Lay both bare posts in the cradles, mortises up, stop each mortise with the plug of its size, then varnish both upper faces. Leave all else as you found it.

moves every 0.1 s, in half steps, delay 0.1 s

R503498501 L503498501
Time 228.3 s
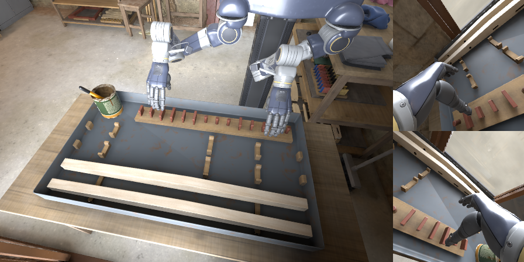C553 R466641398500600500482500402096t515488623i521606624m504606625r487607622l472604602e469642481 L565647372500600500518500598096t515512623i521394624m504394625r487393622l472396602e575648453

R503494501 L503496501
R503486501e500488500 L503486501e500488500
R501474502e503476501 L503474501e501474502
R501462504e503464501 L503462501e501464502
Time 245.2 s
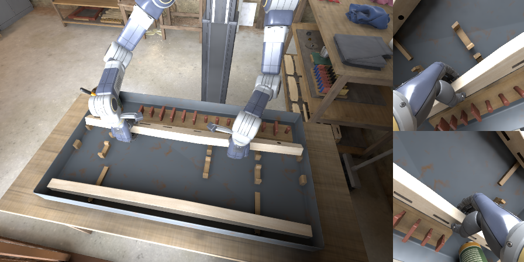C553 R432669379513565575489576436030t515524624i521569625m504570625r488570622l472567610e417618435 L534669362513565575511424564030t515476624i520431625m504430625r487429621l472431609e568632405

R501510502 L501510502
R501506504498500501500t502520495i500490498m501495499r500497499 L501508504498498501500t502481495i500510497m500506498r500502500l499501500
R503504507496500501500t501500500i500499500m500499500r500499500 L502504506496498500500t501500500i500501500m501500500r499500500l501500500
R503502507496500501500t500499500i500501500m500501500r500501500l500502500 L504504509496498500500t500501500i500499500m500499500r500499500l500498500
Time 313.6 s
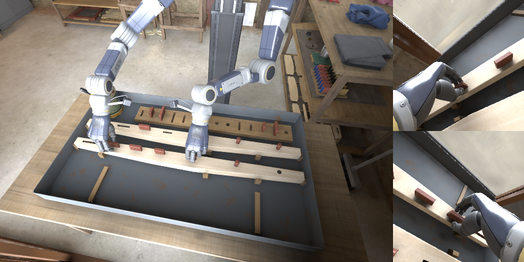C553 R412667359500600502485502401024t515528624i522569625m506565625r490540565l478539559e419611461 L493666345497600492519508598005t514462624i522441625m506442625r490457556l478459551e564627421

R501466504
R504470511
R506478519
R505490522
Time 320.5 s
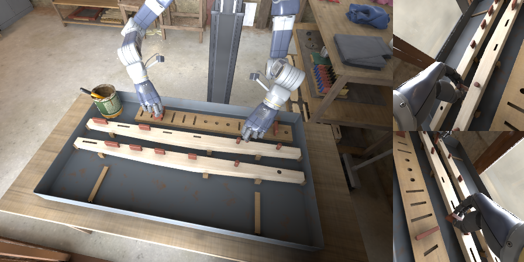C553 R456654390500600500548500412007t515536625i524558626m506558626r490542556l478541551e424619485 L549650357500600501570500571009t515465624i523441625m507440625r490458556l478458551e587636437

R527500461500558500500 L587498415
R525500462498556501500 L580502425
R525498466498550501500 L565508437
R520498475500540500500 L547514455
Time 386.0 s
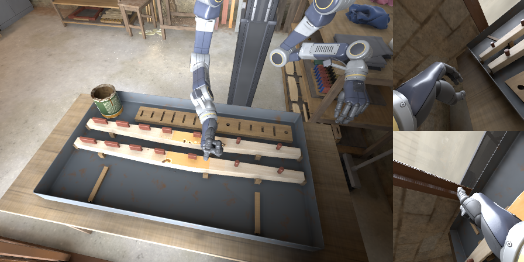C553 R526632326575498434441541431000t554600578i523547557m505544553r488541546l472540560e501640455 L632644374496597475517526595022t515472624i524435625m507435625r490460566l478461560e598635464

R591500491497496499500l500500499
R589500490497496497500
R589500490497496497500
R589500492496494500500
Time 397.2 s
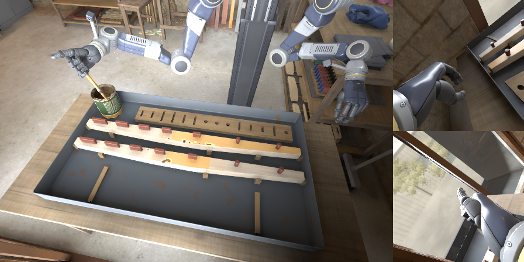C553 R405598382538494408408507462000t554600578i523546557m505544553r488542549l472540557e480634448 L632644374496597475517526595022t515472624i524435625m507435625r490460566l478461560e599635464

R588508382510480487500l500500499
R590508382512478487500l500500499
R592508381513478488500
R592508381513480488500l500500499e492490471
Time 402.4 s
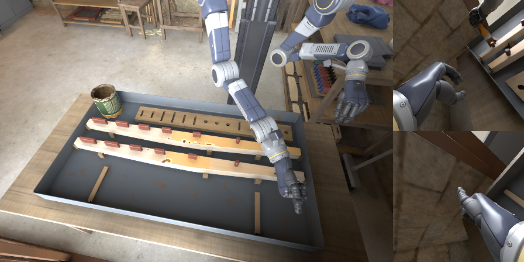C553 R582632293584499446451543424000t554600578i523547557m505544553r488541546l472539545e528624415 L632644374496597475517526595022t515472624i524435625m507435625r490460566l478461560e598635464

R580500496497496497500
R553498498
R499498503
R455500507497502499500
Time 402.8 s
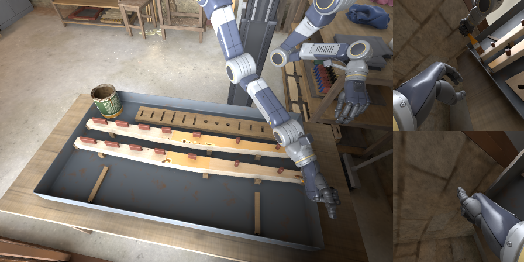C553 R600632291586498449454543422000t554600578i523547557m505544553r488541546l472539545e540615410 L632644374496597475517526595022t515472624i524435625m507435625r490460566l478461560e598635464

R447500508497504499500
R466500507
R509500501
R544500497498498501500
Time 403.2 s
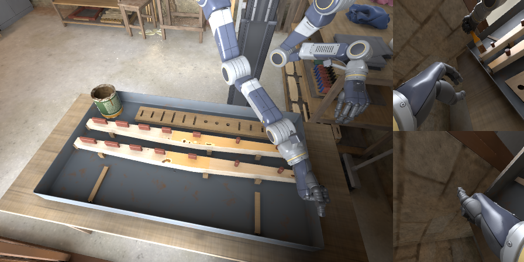C553 R592632292585498447453544423000t554600578i523547557m505544553r488541546l472539545e535620413 L632644374496597475517526595022t515472624i524435625m507435625r490460566l478461560e598635464

R542500498498496501500l499501499
R511498500
R461498505497504499500
R423498512495506498500
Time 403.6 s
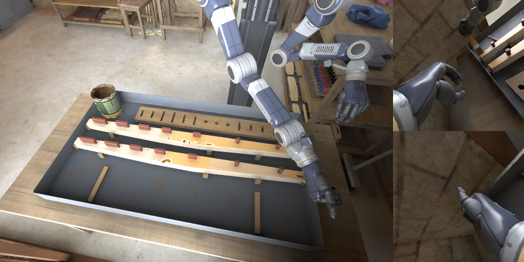C553 R599632291586499449454544422000t554600578i523547557m505544553r488541546l471539544e539615410 L632644374495597475517526595022t515472624i524435625m507435625r490460566l478461560e598635464

R405498515496506500500e425552522
R399500517497506499500e418546522
R397500518497504499500e424538524
R397500518498504501500e431532526
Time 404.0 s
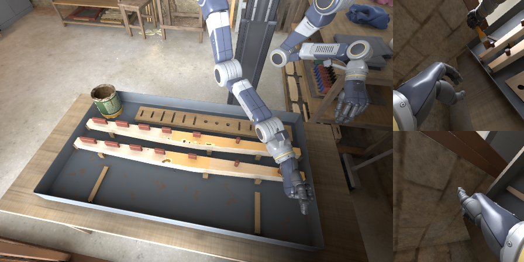C553 R577632293583498444450544425000t554600578i523546557m505544553r488541546l471539544e523627417 L632644374496597475517526595022t515472624i524435625m507435625r490460566l478461560e598635464

R397500518496504501500e433526527
R397500518496506500500e435522526
R397500518497506499500e440518527
R397500518498504501500l500501499
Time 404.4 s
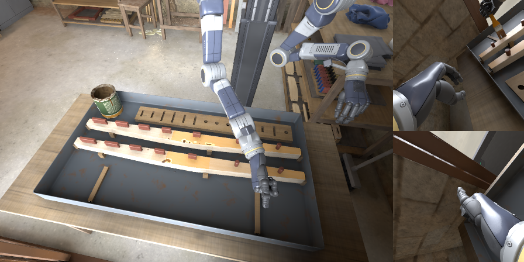C553 R554632296580498440446544428000t554600578i523546557m505544553r488541546l471539544e510632423 L632644374496597475517526595022t515472624i524435625m507435625r490460566l478461560e598635464

R397500518496504501500
R397498518496506501500
R399498517498506501500
R399498517496504500500
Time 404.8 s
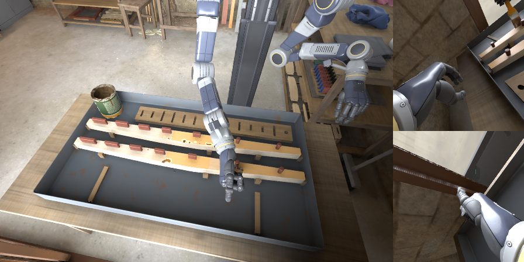C553 R534632299577498436443544430000t554600578i523546557m505544553r488541546l471539544e503634427 L632644374496597475517526595022t515472624i524435625m507435625r490460566l478461560e598635464

R399498517496504500500
R407498516498504501500
R435496511496504501500
R464492506
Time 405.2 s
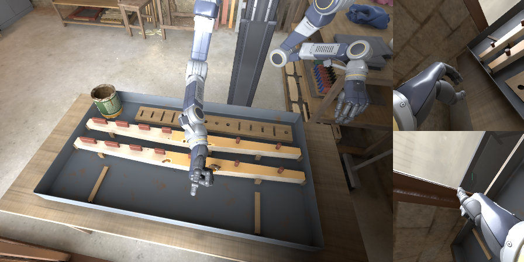C553 R512632302574498433441544433000t554600578i523546557m505544553r488541546l471539544e496634431 L632644374496597475517526595022t515472624i524435625m507435625r490460566l478461560e598635464

R486470502
R496446495
R500442494
R500452496e488492486
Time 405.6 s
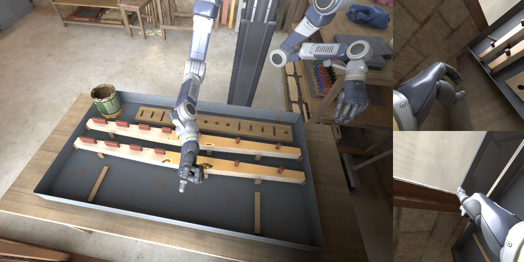C553 R507626302574497433440543433000t554600578i523546556m505544553r488541546l471539544e495634430 L632644374496597475517526595022t515472624i524435625m507435625r490460566l478461560e598635464

R500474500
hold
hold
hold
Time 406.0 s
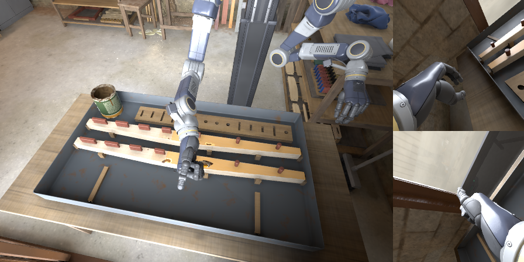C553 R507620301574497433440542432000t554600578i523546556m505544553r488541546l471539544e493633429 L632644374496597475517526595022t515472624i524435625m507435625r490460566l478461560e599636464

hold
hold
R503500501
hold
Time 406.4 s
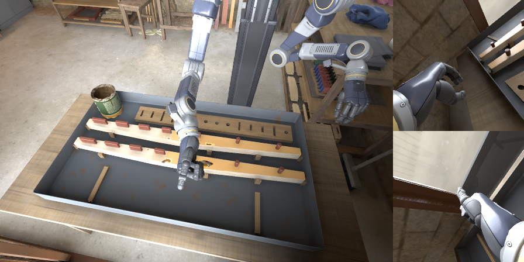C553 R507620301574497433440542432000t554600578i523546556m505544553r488541546l471539544e493633429 L632644374496597475517526595022t515472624i524435625m507435625r490460566l478461560e599636464

hold
hold
B500496500
B500486500
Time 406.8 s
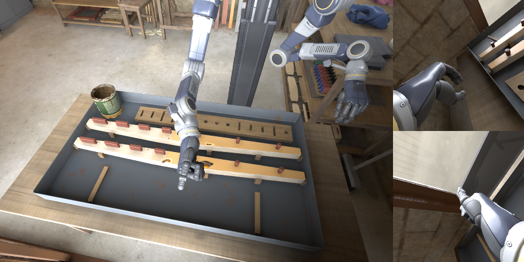C553 R507620301574497433440542432000t554600578i523546556m505544553r488541546l471539544e494633429 L632644374496597475517526595022t515472624i524435625m507435625r490460566l478461560e599636464

R497498503 B500471500
B500458500
B500448499
B499444499
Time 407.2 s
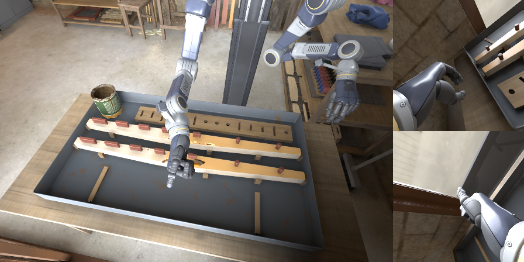C553 R494620303574497433440542432000t554600578i523546556m505544553r488541546l471539544e476633432 L618644376495597475517526595022t515472624i524435625m507435625r490460566l478461560e581635467

B499444500
B500450500
B500459500
B500471499
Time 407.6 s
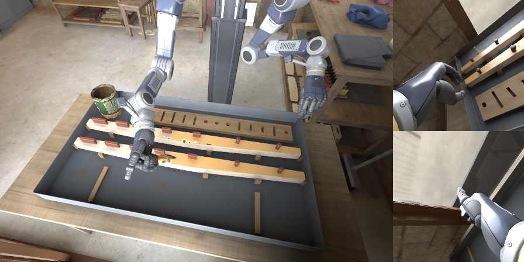C553 R471620308574497433440543432000t554600578i523546556m505544553r488541546l471539544e458633435 L595644380496597474517526595022t515472624i524435625m507435625r490460566l478461560e563636470

B500485500
hold
hold
hold
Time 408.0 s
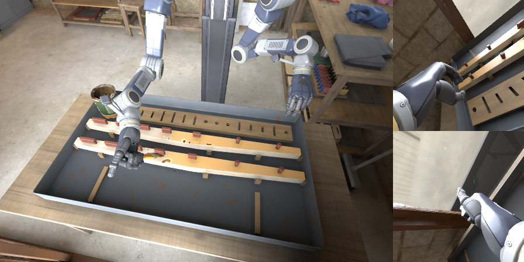C553 R463620309574497433440543432000t554600578i523546556m505544553r488541546l471539544e450633436 L587644381496597475517526595022t515472624i524435625m507435625r490460566l478461560e555636472

hold
hold
hold
hold
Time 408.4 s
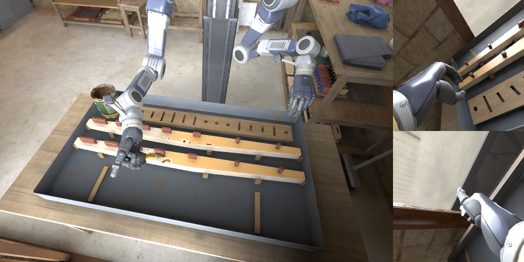C553 R464620309574497433440542432000t554600578i523546556m505544553r488541546l471539544e450633436 L588644381496597475517526595022t515472624i524435625m507435625r490460566l478461560e555636472

hold
R501496502
R499488503
R491476504
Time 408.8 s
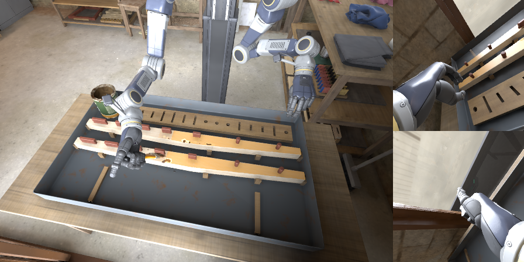C553 R464620309574497433440542432000t554600578i523546556m505544553r488541546l471539544e450633436 L588644381496597475517526595022t515472624i524435625m507435625r490460566l478461560e555636472

R474460506
R453448511
R431446521
R417452534498500501500
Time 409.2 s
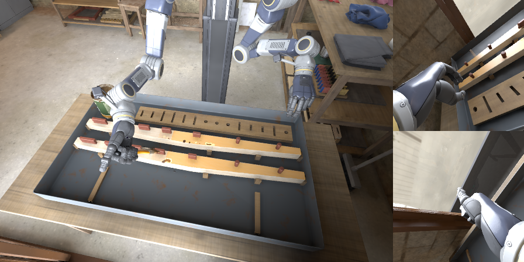C553 R458612310574497432440542432000t554600578i523546556m505544553r488541546l471539544e448632435 L588644381496597475517526595022t515472624i524435625m507435625r490460566l478461560e555636472

R414464560493500505500
R419476589490500508500
R428482615487502510500
R433482633485502510500
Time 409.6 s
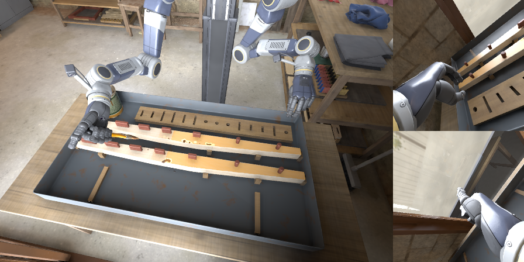C553 R439604323573497432438538431000t554600578i523546556m505544553r488541546l471539544e444633441 L588644381496597475517526595022t515472624i524435625m507435625r490460566l478461560e555636472

R436484640483500511500
R436486640483500511500
R435488638483500511500
R436488640483500511500
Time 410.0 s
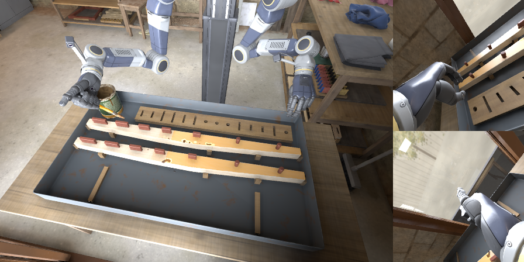C553 R424601353572495431434524429000t554600578i523546556m505544553r488541546l471539544e451639456 L588644382496597475517526595022t515472624i524435625m507435625r490460566l478461560e555636472

R436488640483500511500
R438490640483500511500
R441492632483500511500
R447494619487500510500
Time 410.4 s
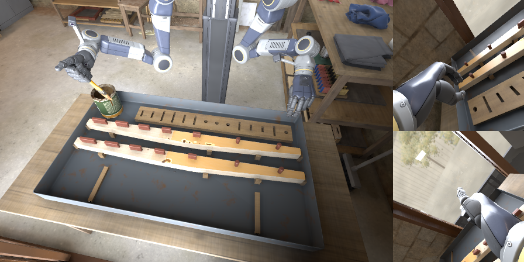C553 R410598383572492431431509428000t554600578i523546556m505544553r488541546l471539544e455640461 L588644381496597475517526595022t515472624i524435625m507435625r490460566l478461560e555636472

R460494587490500506500e475496508
R477496555493498503500
R491498525496498501500
R499498507
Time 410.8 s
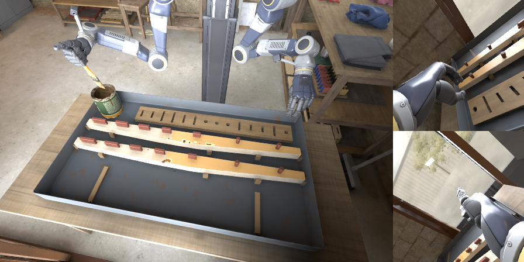C553 R401597403572491431431500428000t554600578i523546556m505544553r488541546l471539544e451639462 L588644381496597475517526595022t515472624i524435625m507435625r490460566l478461560e555636472

hold
hold
R501520502498502501500
R501544504494502500500
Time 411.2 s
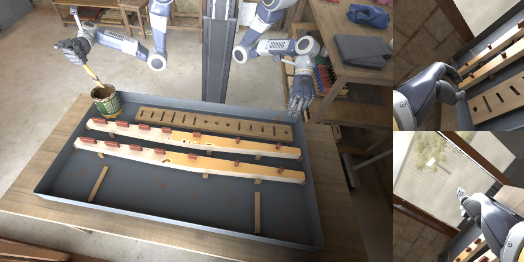C553 R400597404572491431431499428000t554600578i523546556m505544553r488541546l471539544e450639462 L588644381496597475517526595022t515472624i524435625m507435625r490460566l478461560e555636472

R504572505
R509596505
R509606507
R509604507
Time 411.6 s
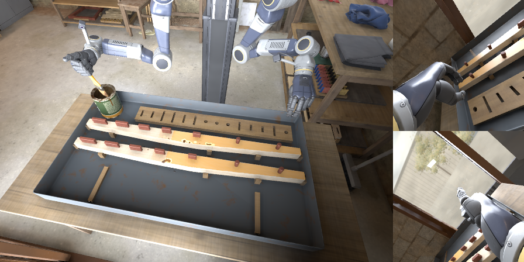C553 R401613405572489431430497428000t554600578i523546556m505544553r488541546l471539544e457640464 L588644381496597475517526595022t515472624i524435625m507435625r490460566l478461560e555636472

R507582506
R506552504
R503508501
R500468500
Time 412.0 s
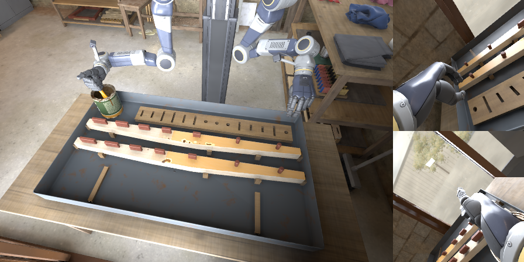C553 R402631406572488431430497428000t554600578i523546556m505544553r488541546l471539544e461641464 L588644381496597475517526595022t515472624i524435625m507435625r490460566l478461560e555636472

R495430498
R494402496
R494390496
R494392491500502500500
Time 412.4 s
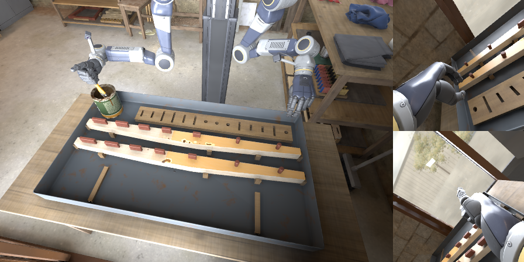C553 R401618405572489431431497428000t554600578i523546556m505544553r488541546l471539544e458640464 L588644381496597475517526595022t515472624i524435625m507435625r490460566l478461560e555636472

R495414478502502499500
R497442460505502496500
R495472433508504493500
R496494411509508490500
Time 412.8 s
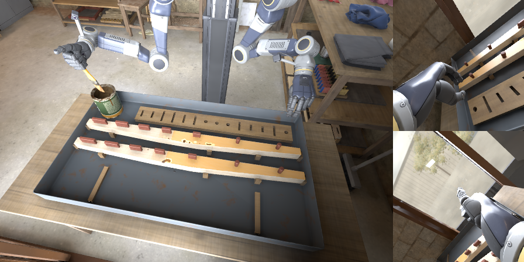C553 R400599399571490430430499429000t554600578i523546556m505544553r488541546l471539544e452639461 L588644381496597475517526595022t515472624i524435625m507435625r490460566l478461560e555636472

R496504394511508489500e488496492
R495508381514510488500
R494510377516510487500
R495512377516510487500
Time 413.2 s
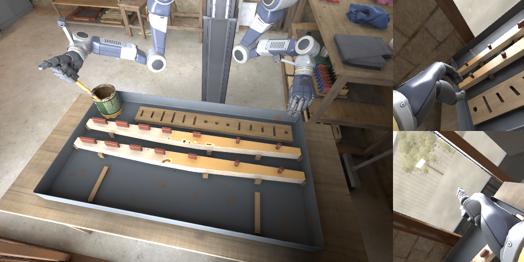C553 R398599376566490426426512433000t554600578i523546556m505544553r488541546l471539544e448638459 L588644381496597475517526595022t515472624i524435625m507435625r490460566l478461560e555635472

R495516377514512488500
R494524379514512488500
R493540382516510487500
R495554386516510487500
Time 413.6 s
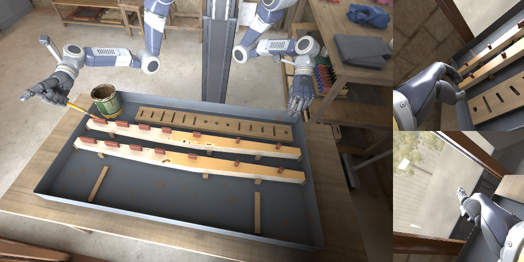C553 R396603348560493420424526440000t554600578i523546556m505544553r488541546l471539544e441634450 L588644381496597475517526595022t515472624i524435625m507435625r490460566l478461560e555635472

R497564402513510488500
R496566422511508491500
R498552447509506494500e488486477
R499532470506504498500
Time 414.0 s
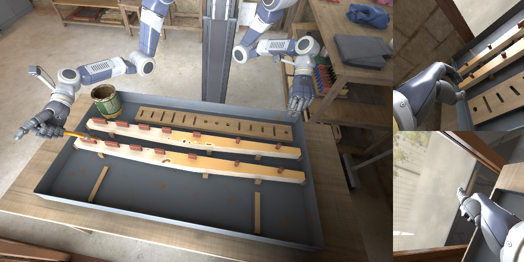C553 R395616326555495417424538448000t554600578i523546556m505544553r488541546l471539544e437630440 L588644381496597475517526595022t515472624i524435625m507435625r490460566l478461560e555635472

R500516489
R501504497
R501500502502502499500
hold
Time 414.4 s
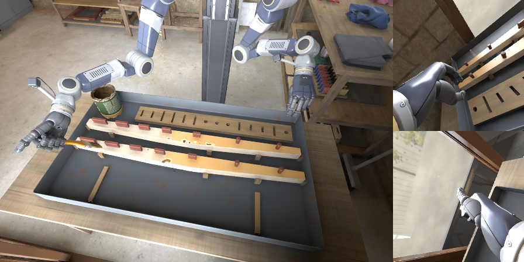C553 R394620321554496416423540450000t554600578i523546556m505544553r488541546l471539544e436628438 L588644381496597475517526595022t515472624i524435625m507435625r490460566l478461560e555636472

hold
R502512506
R502526510
R503540512501500502500
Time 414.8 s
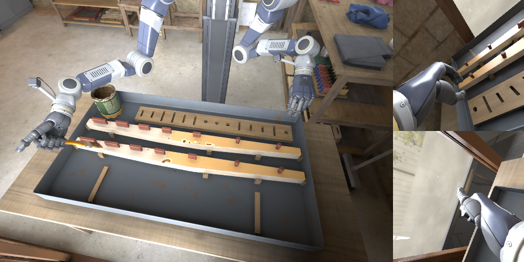C553 R395622322553497415423541451000t554600578i523546556m505544553r488541546l471539544e437629439 L588644381496597475517526595022t515472624i524435625m507435625r490460566l478461560e555636472

R503546514501502502500
R501536508
R494522502
R469510504500502500500
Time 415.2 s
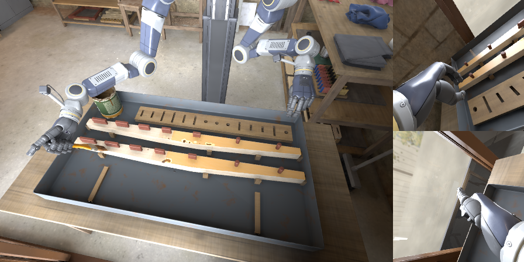C553 R395630324552497415423540451000t554600578i523546556m505544553r488541546l471539544e439631440 L588644381496597475517526595022t515472624i524435625m507435625r490460566l478461560e555636472

R444508510
R419504518499504503500
R403502522499506503500
R399500523498506501500
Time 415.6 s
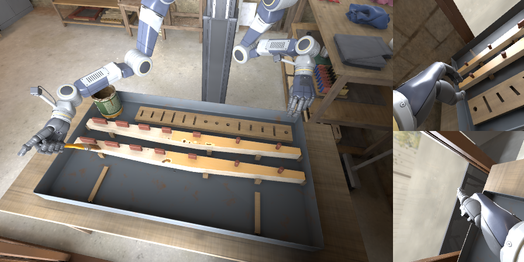C553 R383632325550498414422541453000t554600578i523547557m505544553r488541546l472538544e433627437 L588644381496597475517526595022t515472624i524435625m507435625r490460566l478461560e555636472

R408500524496504501500
R442500517497502503500
hold
R523500499
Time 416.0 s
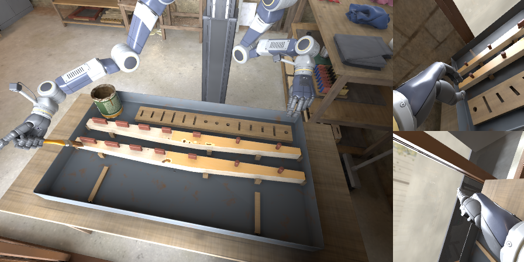C553 R365632329547498412420542456000t554600578i523547557m505544553r488541546l472538544e424619434 L588644381496597475517526595022t515472624i524435625m507435625r490460566l478461560e555636472

R547500494497498503500
R520502501
R478502509
R467502509496502500500
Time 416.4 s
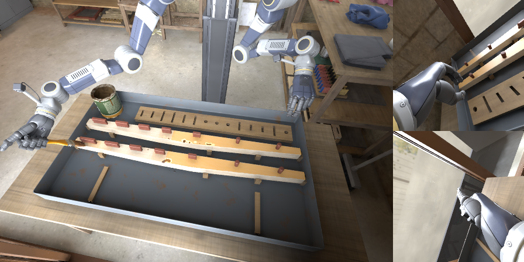C553 R369632328548499412420541456000t554600578i523547557m505544553r488541546l471538544e426621434 L588644381496597475517526595022t515472624i524435625m507435625r490460566l478461560e555636472

R483500505
R525500498e513516510
R567498490497496503500e536536520
R595502485496494501500e549544519
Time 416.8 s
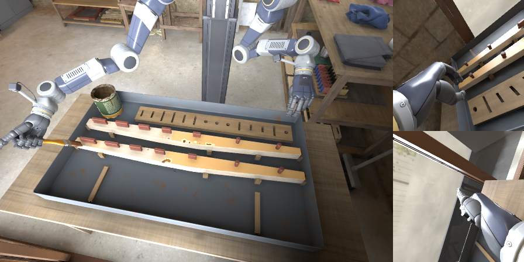C553 R366632328547498412420541456000t554600578i523547557m505544553r488541546l472538544e425620434 L588644381496597475517526595022t515472624i524435625m507435625r490460566l478461560e555635472

R607504483497494499500
R609504482497494499500
R608504480496494500500
R608502480496494500500
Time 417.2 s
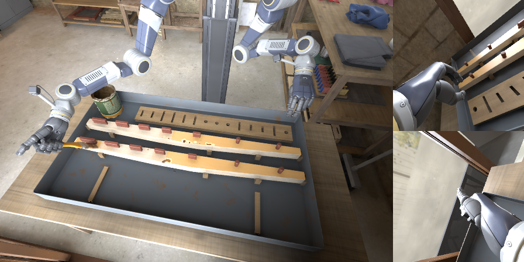C553 R390632324552500415422541452000t554600578i523547557m505544553r488541546l471539544e437630439 L588644381496597475517526595022t515472624i524435625m507435625r490460566l478461560e555635472

R609502482496494500500
R609502482495494498500
R608502480495494498500
R610502479496494500500
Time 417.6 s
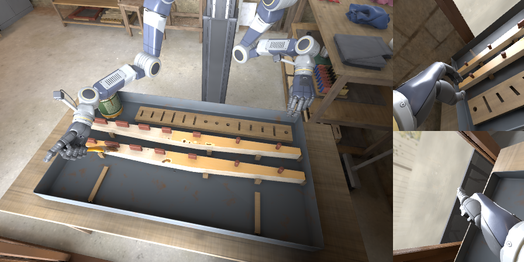C553 R413632319556499417425541449000t554600578i523547557m505544553r488541546l471538544e446634442 L588644381496597475517526595022t515472624i524435625m507435625r490460566l478461560e555635472

R611500481496494500500
R609500482496494500500
R609500482495494498500
R609500482495494498500
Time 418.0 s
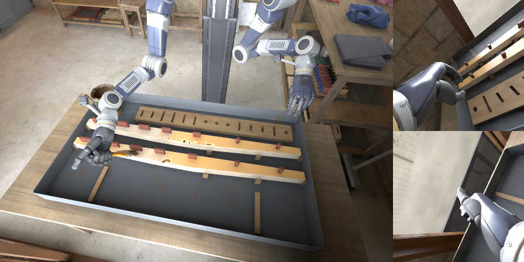C553 R433632315559500419427541446000t554600578i523547557m505544553r488541546l471538544e451635443 L588644381496597475517526595022t515472624i524435625m507435625r490460566l478461560e555635472

R607502483496494500500
R599500484496496500500
R584500488496496500500
hold
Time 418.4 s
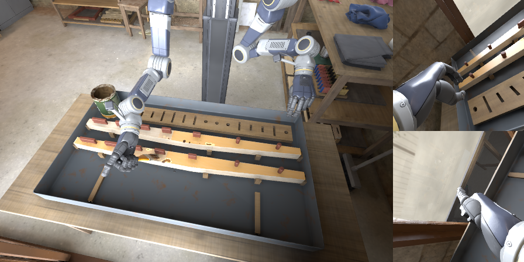C553 R455632311563500422429541443000t554600578i523547557m505544553r488541546l471538544e457636441 L588644381496597475517526595022t515472624i524435625m507435625r490460566l478461560e555635472

R497500503495502498500
R449500512495504498500e477502512
R415500519496506500500
R401500523496506501500
